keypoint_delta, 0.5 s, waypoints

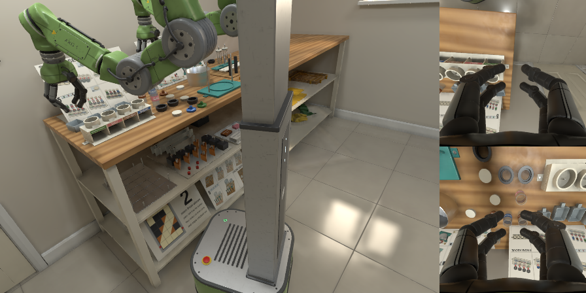R -348 251 1230, -8 99 7, -65 0 -76, 27, tips 18 -22 147, 18 21 147, -18 21 147, -18 -21 147. L -524 280 781, -16 98 13, -64 0 -77, 26, tips 18 21 146, 18 -21 146, -18 -21 146, -18 21 146. Base. Camera 1333, -5 53 85, 100 9 0

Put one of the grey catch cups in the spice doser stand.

R504500503501500501496499494i500501501m500501501r500499501 L503498502500500500500501500t500500500i500500500m500500500r500500500
